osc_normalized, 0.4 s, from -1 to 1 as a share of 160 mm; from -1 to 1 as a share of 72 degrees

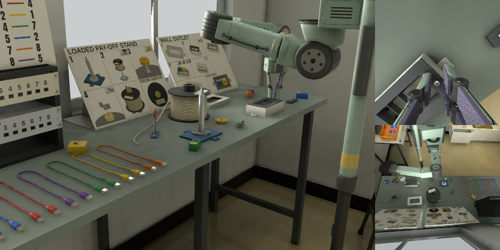R 429 -411 57, 0 0 -100, -86 -51 0, 16. Base. Camera 94 1282 464, 37 -88 -31, -92 -39 1

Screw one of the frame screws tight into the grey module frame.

[0.017, 0.033, -0.002, 0.000, -0.001, 0.706, 0.74, 0.000, 0.000, 0.000]
